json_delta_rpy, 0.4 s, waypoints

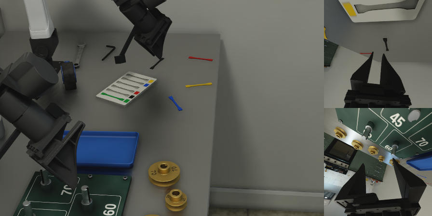R 310 -295 125, 63 4 -77, -55 73 -41, 75. L 388 368 48, 44 43 -79, -72 70 -2, 25. Camera 607 -1021 762, -13 83 -54, 99 12 -4

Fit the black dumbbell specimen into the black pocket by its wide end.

{"right": {"position": {"x": 0.0, "y": -0.1, "z": 0.0}}, "left": {"position": {"x": 15.4, "y": 53.0, "z": -15.4}, "rotation": {"roll": -1.6, "pitch": 1.1, "yaw": 19.4}}}
